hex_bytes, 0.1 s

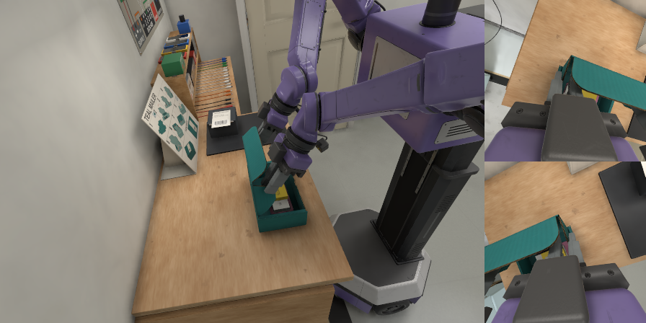R -22 465 592, -56 83 3, 10 3 99, 16. L -4 466 413, -54 83 -13, -28 -3 96, 16. Base. Camera 642, -10 67 73, 99 15 0

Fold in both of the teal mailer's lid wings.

8348757D98A377985FD5183D7907DA7587847AAD51800800800
